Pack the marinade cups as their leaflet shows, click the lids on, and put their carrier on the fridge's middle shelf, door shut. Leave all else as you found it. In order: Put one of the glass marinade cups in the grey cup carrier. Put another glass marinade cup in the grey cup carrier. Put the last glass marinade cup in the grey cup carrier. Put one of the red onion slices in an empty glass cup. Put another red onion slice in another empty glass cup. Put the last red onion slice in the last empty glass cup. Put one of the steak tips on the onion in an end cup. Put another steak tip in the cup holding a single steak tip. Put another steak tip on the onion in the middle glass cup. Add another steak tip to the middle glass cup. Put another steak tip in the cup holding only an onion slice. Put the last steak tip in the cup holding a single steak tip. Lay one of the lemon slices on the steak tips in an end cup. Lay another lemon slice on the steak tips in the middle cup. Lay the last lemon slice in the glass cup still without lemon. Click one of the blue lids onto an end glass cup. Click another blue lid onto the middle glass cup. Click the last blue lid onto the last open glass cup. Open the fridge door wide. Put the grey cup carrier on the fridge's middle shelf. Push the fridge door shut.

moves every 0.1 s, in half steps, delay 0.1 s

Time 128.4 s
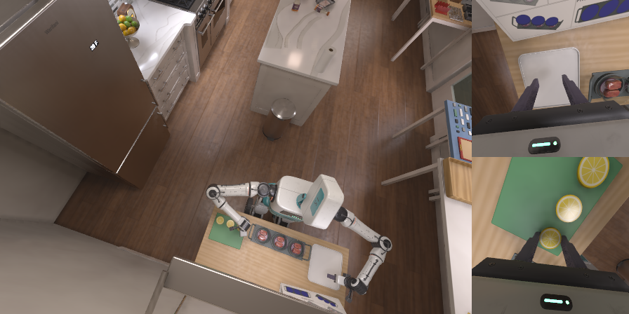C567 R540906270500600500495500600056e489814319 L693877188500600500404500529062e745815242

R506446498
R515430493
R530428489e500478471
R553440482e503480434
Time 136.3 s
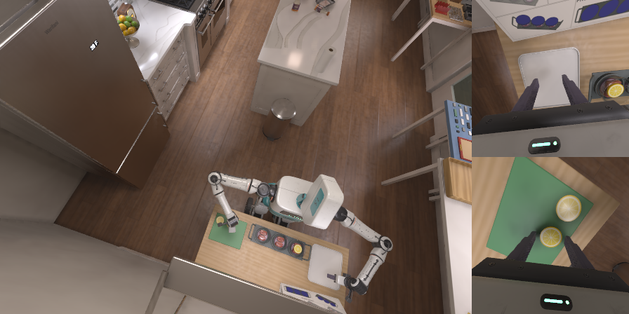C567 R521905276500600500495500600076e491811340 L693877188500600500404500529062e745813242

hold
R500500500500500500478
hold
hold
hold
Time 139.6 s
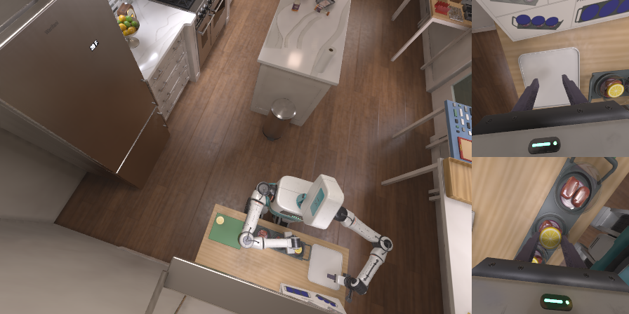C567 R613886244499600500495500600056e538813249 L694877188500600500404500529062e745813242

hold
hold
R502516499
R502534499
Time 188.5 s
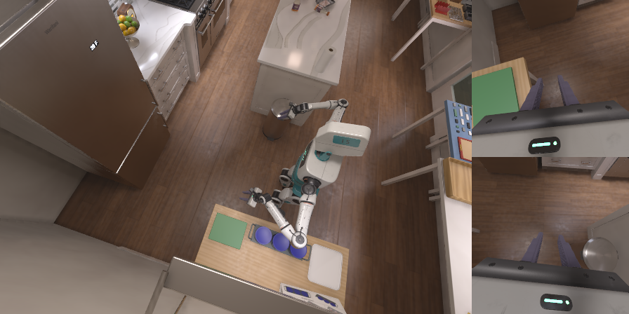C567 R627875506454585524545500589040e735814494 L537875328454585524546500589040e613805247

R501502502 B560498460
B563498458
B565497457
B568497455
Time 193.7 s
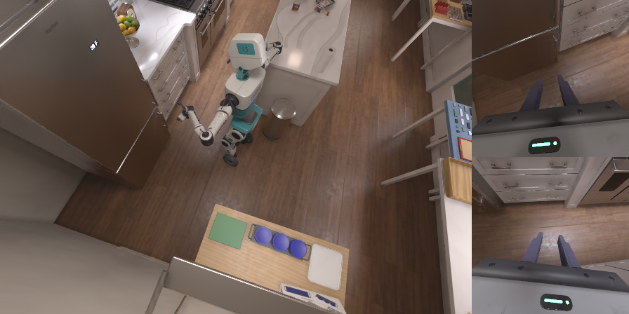C567 R508875661455586526550500587040e618813642 L410875486455585527550500587040e475804407

B519501584
B520502583
B519502582
B519501580
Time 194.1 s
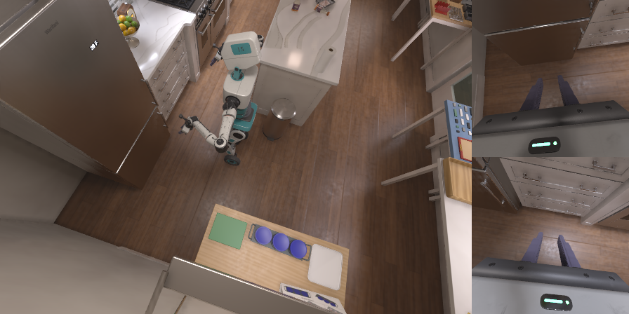C567 R471875651451586515529500596040e577813658 L414875459450585516529500596040e499804395

B518501579
B517501576
B517501573
B516501570
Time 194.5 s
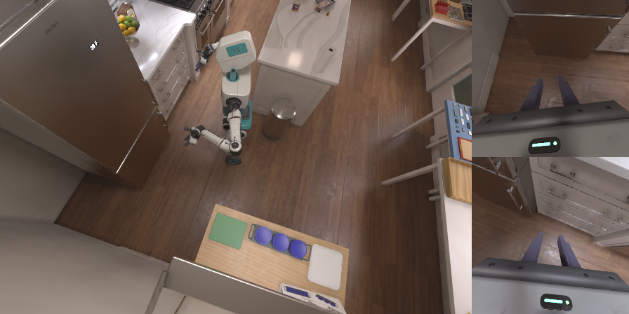C567 R431875628448586501502500600040e536813664 L428875428448585502503500600040e524804390

B515501566
B514501562
B513501557
R500500502 B512501552
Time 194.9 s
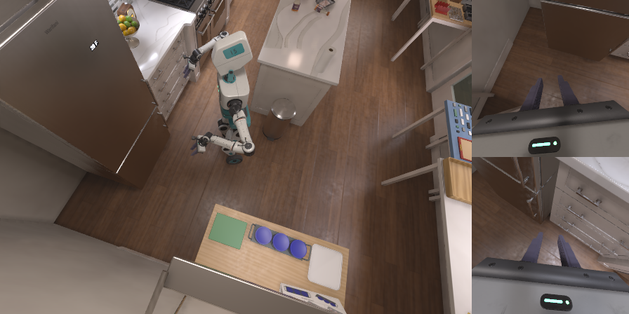C567 R407875605449586491482500598040e502813661 L443875409448585491483500598040e545804390

L500500502 B511500547
B510500542
B509500536
B507500530
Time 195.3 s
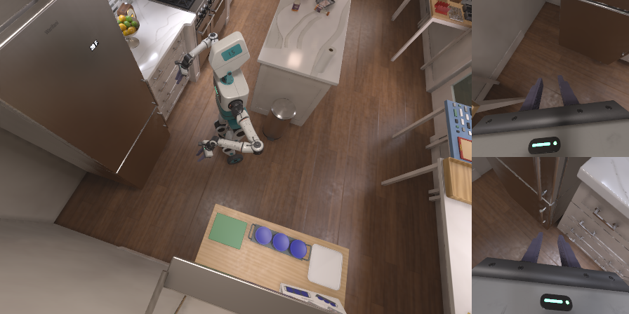C567 R392875587451586484469500595040e477813655 L456875397450585484469500595040e560804393

R502500501 B505500524
L500500500 B504500518
R501500503 L497500501 B503500512
hold
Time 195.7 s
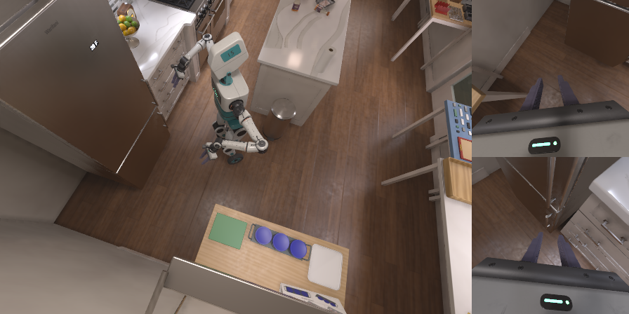C567 R387875578452586481463500593040e465813650 L462875392451585481463500593040e568804395

hold
hold
hold
hold
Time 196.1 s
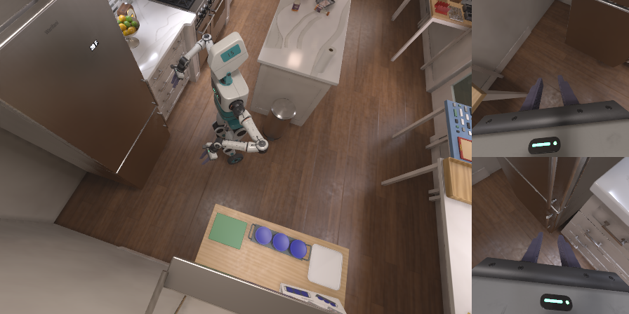C567 R386875577452585480462500592040e464813649 L462875392451585481462500593040e568804395

R469494485498494504503 L509468504502498501470
R436486471494486508500 L518434509503496503500
R415482460493480512500 L523412512503494503500
R404480456492478514500 L525402513506492502500
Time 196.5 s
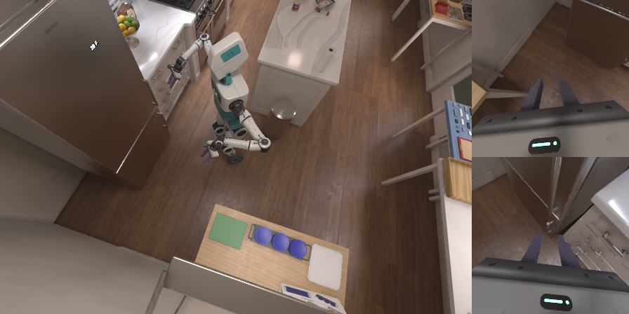C567 R377873572450583475456501590043e459812648 L465866393450585481460498592040e572803397

R400478454491478516500 L527398513506492502500
R402478455491478516500 L528396516505492504500
R415480460492480514500 L528396516505494504500e512510507
R431482467494484510500 L527398513506494502500
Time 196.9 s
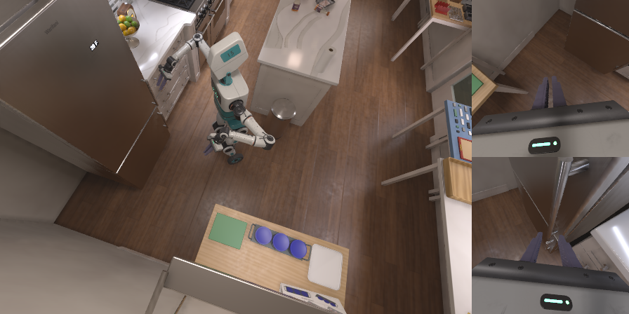C567 R356869562447576461441500581043e446808642 L471843396449584480455494589010e578801401

R462490482497492507500 L523412512506494502500
R487496495498498504500 L518432509504494502500
L510460506
hold
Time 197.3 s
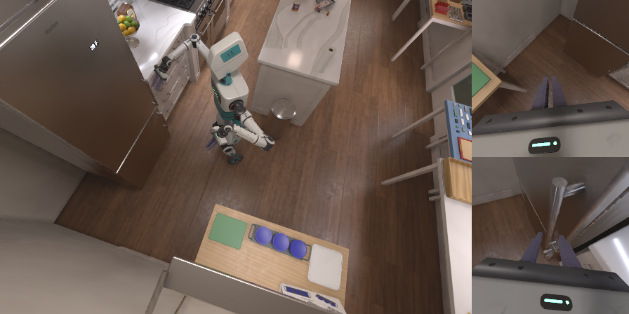C567 R349867559447573457437500577043e440807638 L475826399448583480452491587010e577803400

L498500499502500501500
hold
hold
R489520489e486494488
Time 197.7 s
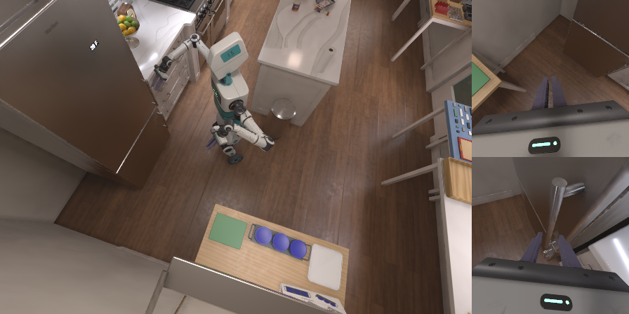C567 R349867559447573456437500577043e440807638 L476825399448583481451490587010e576803400

R478538476e466494473
R472544469e460494466
R473544471e464498468
R477536477e467502469
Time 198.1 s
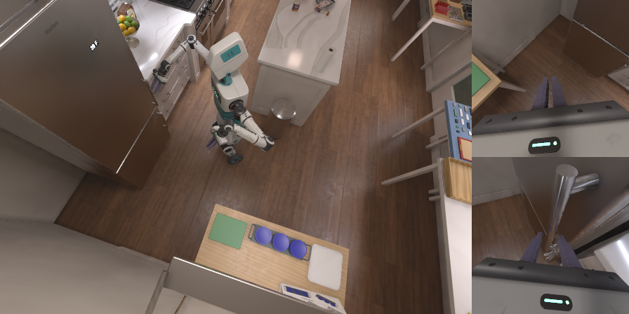C567 R344875554447573456437500577043e435806633 L476825399448583481451490587010e576804400

R479530483e474504474
R480528485e476506475
R482524486e481506479
R489514491e488504486
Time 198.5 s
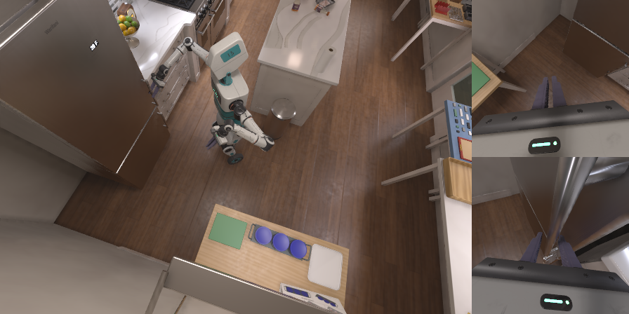C567 R339882550447573457437500577043e428806627 L476825399448583481451490587010e576804400

Re497502497
hold
R500500500500500500470
hold
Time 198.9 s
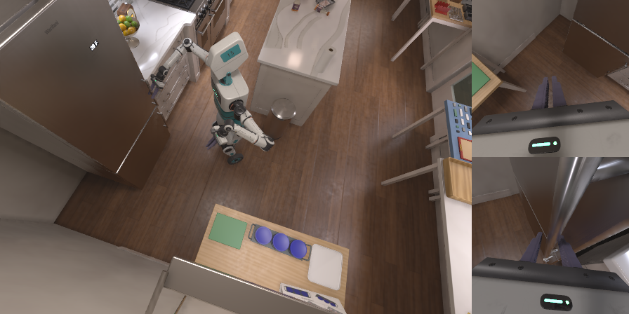C567 R338883549447573456437500577043e427807625 L476825399448583481451490587010e576804400

hold
hold
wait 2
R503500497
R514498493500502500500
